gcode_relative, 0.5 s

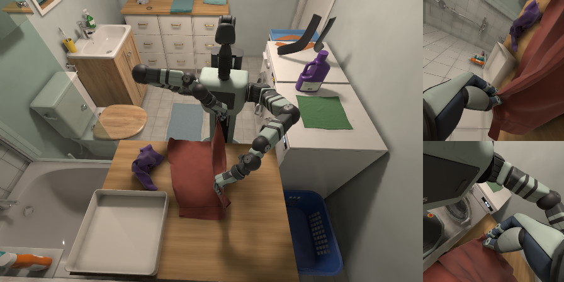R 275 8 1065, 0 -1 -100, -18 98 -1, 0, tips 13 30 105, 18 42 105, 3 44 106, -11 39 103. L 637 49 997, 29 -11 -95, -27 94 -19, 0, tips 12 -34 105, 18 -44 106, 4 -41 106, -11 -38 102. Base. Camera 973 63 1821, -58 -8 -81, -14 99 0

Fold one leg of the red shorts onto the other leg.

T1 G91 G1 X2.5 Y-7.3 Z4.6
T2 G91 G1 X0.6 Y-3.3 Z0.2
